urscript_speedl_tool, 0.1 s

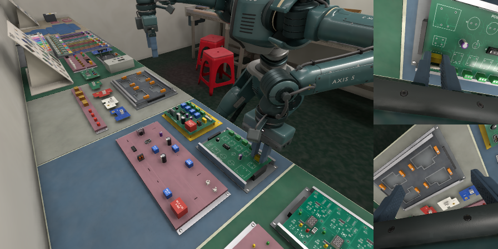R -144 249 781, 0 100 0, 29 0 -96, 110. L 182 411 361, 0 100 -1, -59 1 80, 17. Base. Camera 454, -2 63 77, 100 4 0

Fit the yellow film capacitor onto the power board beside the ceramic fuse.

speedl(in_tool([0.000, 0.000, 0.000, 0.00, 0.00, 0.00]), a=5) # right
rq_move(0) # right
speedl(in_tool([0.004, -0.001, 0.011, 0.00, 0.00, 0.00]), a=5) # left
rq_move(232) # left
set_base([0.000, 0.000, 0.00])
